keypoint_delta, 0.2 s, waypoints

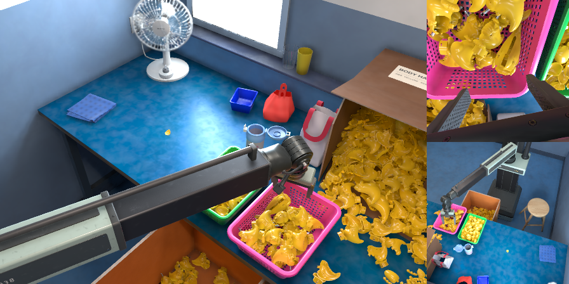R 235 928 805, 13 93 35, -91 -2 40, 94. Camera 1065, 0 67 74, 100 1 0

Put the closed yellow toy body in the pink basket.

R501472502499502495499503496
